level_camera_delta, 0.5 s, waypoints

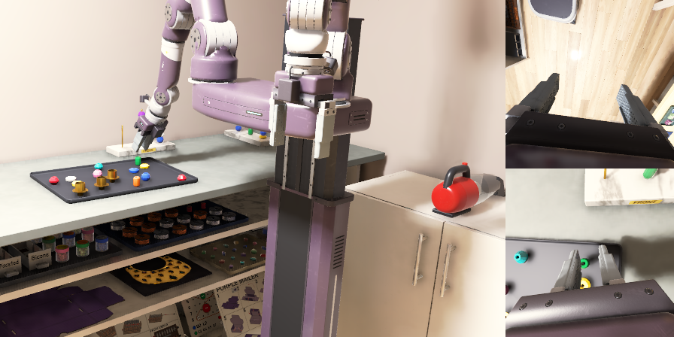R -350 468 1921, -42 84 33, 62 0 79, 31. L 92 225 997, 0 100 0, 69 0 -73, 94. Base. Camera 534, 1 26 96, 100 -5 0

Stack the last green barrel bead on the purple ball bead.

R494506481499499500500 L500500500500500500500 B500500500
